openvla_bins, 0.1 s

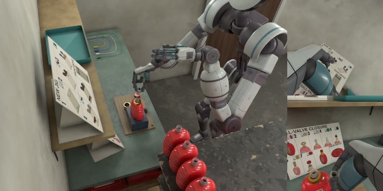R -26 -44 1614, -14 94 30, -97 -18 13, 6, tips 21 38 153, 25 75 155, 9 55 82. L 85 -229 1319, -91 -20 35, 40 -37 84, 119, tips 21 14 152, 30 -130 154, 6 -130 154. Base. Camera 2188, 3 -68 -73

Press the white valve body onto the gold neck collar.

127 129 112 128 126 126 0 128 128 128 128 128 128 128 128 128 128 128 128 128 128 128 255 128 128 128 128 128 128 128 128 128 128 128 128
